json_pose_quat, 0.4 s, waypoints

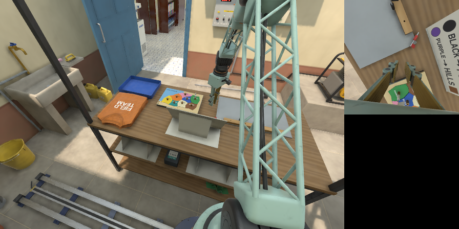R 782 -362 97, -1 1 -100, -38 92 1, 26. Base. Camera 57 186 826, 67 -21 -71, -30 -95 0
{"arm": {"position": [0.782, -0.362, 0.097], "rotation": [0.004, 0.196, -0.981, -0.004], "gripper": 0.026}, "base": [0.000, 0.000, 0.000]}

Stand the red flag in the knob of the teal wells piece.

{"arm": {"position": [0.740, -0.366, 0.092], "rotation": [0.221, 0.056, -0.974, 0.011]}}
